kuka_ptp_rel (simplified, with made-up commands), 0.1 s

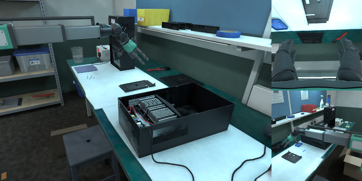R joints -50 184 163 -5 -49 -82, 692 752 969, 47 46 -75, -70 71 0, 126, tips 18 -74 147, 18 74 147, -18 74 147, -18 -74 147. Torso joints 824. Camera 1002 -312 1267, -27 86 -44, 95 30 1

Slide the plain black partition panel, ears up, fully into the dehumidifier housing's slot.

PTP_REL {A1 0.00, A2 -0.2, A3 -0.2, A4 -0.03, A5 0.13, A6 0.02}
SET_torso({t1 -10.1})
